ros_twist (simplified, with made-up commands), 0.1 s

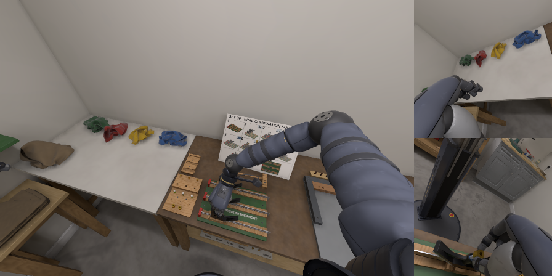R 364 -140 93, -4 3 -100, -71 70 5, 2, tips 15 34 124, 16 59 125, 7 45 63, -10 42 56, -22 42 51. L 372 371 478, 0 0 -100, -100 0 0, 96, tips 15 12 123, 21 -106 124, 4 -106 125, -13 -107 122, -28 -104 102. Base. Camera 131 -20 746, 71 -18 -68, -24 -97 0

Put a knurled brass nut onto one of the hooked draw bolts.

right_twist: {linear: {x: -0.007, y: -0.003, z: -0.001}, angular: {x: 0.23, y: -0.14, z: 0.00}}
right_gripper: {position: 0.000}
right_thumb: {thumb_x: 0.000, thumb_y: 0.000, thumb_z: 0.000}
right_index: {index_x: 0.000, index_y: 0.000, index_z: 0.000}
right_middle: {middle_x: 0.000, middle_y: 0.000, middle_z: 0.000}
right_ring: {ring_x: 0.000, ring_y: 0.000, ring_z: 0.000}
right_little: {little_x: 0.000, little_y: 0.000, little_z: 0.000}
left_twist: {linear: {x: 0.000, y: 0.000, z: 0.000}, angular: {x: 0.00, y: 0.00, z: 0.00}}
left_gripper: {position: 0.096}
left_thumb: {thumb_x: 0.000, thumb_y: 0.000, thumb_z: 0.000}
left_index: {index_x: 0.000, index_y: 0.000, index_z: 0.000}
left_middle: {middle_x: 0.000, middle_y: 0.000, middle_z: 0.000}
left_ring: {ring_x: 0.000, ring_y: 0.000, ring_z: 0.000}
left_little: {little_x: 0.000, little_y: 0.000, little_z: 0.000}
cmd_vel: {linear: {x: 0.000, y: 0.000}, angular: {z: 0.00}}
